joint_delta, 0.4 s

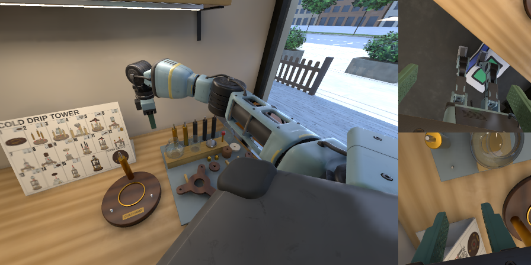R joints 116 35 -85 57 -92 97 -39, 640 -331 208, 0 -1 -100, -87 48 0, 41. L joints 132 38 -63 119 125 -114 93, 328 159 404, 0 0 -100, 0 -100 0, 110. Torso joints 433. Base. Head -50 38. Camera 155 -66 556, 51 -60 -62, -77 -64 0

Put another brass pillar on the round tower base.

R491561502524501495288500 E500499
